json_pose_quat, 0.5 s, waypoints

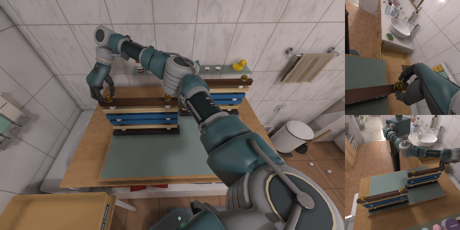R 636 -32 1145, 1 0 -100, -42 91 0, 27, tips 15 26 124, 24 68 126, 6 68 125, -10 40 66, -21 39 59. Base. Head -32 50. Camera 121 -44 1528, 55 -34 -76, -53 -85 0
{"arm": {"position": [0.636, -0.032, 1.145], "rotation": [0.004, -0.216, 0.976, 0.001], "gripper": 0.027, "thumb": [0.015, 0.026, 0.124], "index": [0.024, 0.068, 0.126], "middle": [0.006, 0.068, 0.125], "ring": [-0.010, 0.040, 0.066], "little": [-0.021, 0.039, 0.059]}, "base": [0.000, 0.000, 0.000], "head": [-0.559, 0.865]}

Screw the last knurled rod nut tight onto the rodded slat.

{"arm": {"position": [0.636, -0.033, 1.144], "rotation": [0.004, -0.063, 0.998, -0.003], "gripper": 0.004, "thumb": [0.017, 0.050, 0.117], "index": [0.023, 0.055, 0.122], "middle": [0.006, 0.056, 0.121], "ring": [-0.010, 0.040, 0.063], "little": [-0.020, 0.039, 0.056]}}
